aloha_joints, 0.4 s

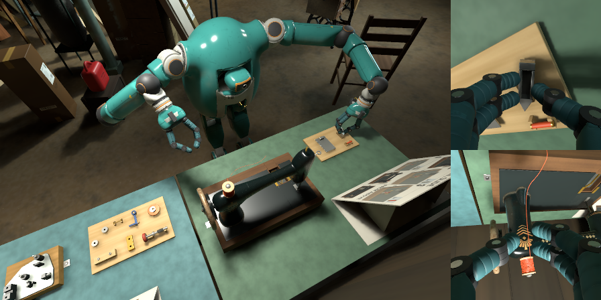R joints 26 73 21 134 79 -87 -51, 428 -312 267, 66 24 -71, -21 97 13, 12, tips 0 -15 145, 12 14 146, -12 14 146. L joints 60 79 -55 85 105 -74 -106, 485 379 35, 1 -31 -95, 52 81 -26, 11, tips 0 14 145, 12 -14 146, -12 -14 146. Torso joints 469. Base. Camera 908 -378 867, -56 21 -80, 43 90 -6
[1.046, 1.372, -0.952, 1.476, 1.837, -1.296, -1.843, 0.08, 0.000, 0.014, 0.145, 0.012, -0.014, 0.146, -0.012, -0.014, 0.146, 0.462, 1.281, 0.364, 2.341, 1.383, -1.525, -0.897, 0.09, 0.000, -0.015, 0.145, 0.012, 0.014, 0.146, -0.012, 0.014, 0.146, 0.469, 0.000, 0.000, 0.000]

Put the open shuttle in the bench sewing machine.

[1.051, 1.377, -0.948, 1.481, 1.840, -1.305, -1.839, 0.00, 0.000, 0.003, 0.140, 0.012, -0.005, 0.143, -0.012, -0.005, 0.143, 0.461, 1.280, 0.365, 2.341, 1.383, -1.525, -0.897, 0.09, 0.000, -0.015, 0.145, 0.012, 0.014, 0.147, -0.012, 0.014, 0.147, 0.470, 0.000, 0.000, 0.000]
